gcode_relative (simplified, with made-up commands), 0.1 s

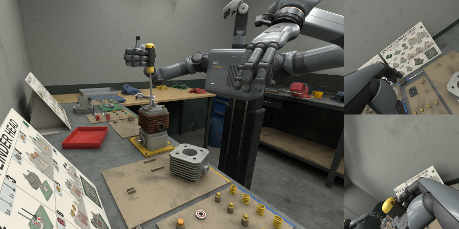R 582 -28 380, -25 97 -1, 97 25 -1, 25, tips 18 24 124, 25 65 125, 6 65 124, -14 63 120. L 540 371 326, 0 0 -100, -100 0 0, 96, tips 17 13 122, 29 -106 123, 6 -107 125, -18 -107 121. Base. Camera 976 585 379, -62 -73 -29, -77 64 4

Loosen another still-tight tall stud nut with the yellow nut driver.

T1 G91 G1 X-1.1 Y0.0 Z0.3 A0.3 B1.0 C-1.8 S10.5
